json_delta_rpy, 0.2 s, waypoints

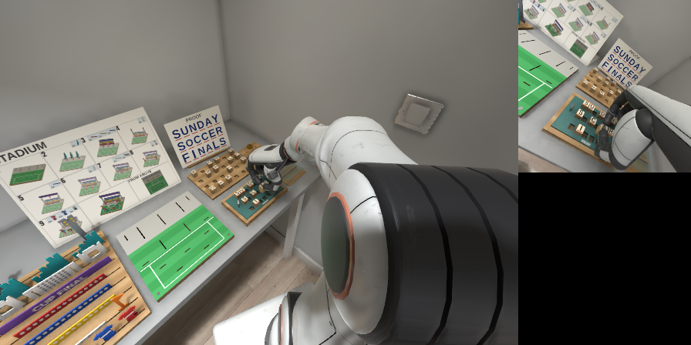R 487 -85 68, 0 0 -100, 93 37 0, 2, tips 25 49 154, 26 82 157, 9 63 89, -14 60 80, -31 60 72. Camera 16 124 637, 66 -27 -70, -38 -92 0

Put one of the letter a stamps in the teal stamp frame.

{"arm": {"position": {"x": -0.6, "y": -1.3, "z": -1.6}, "rotation": {"roll": -0.4, "pitch": 0.4, "yaw": 0.0}, "grip": 0.00, "thumb": {"thumb_x": 0.8, "thumb_y": 5.4, "thumb_z": -2.5}, "index": {"index_x": 1.0, "index_y": -5.2, "index_z": -2.7}, "middle": {"middle_x": 0.0, "middle_y": -0.5, "middle_z": 0.7}, "ring": {"ring_x": 0.1, "ring_y": -0.4, "ring_z": 0.1}, "little": {"little_x": 0.7, "little_y": -0.4, "little_z": 0.3}}}
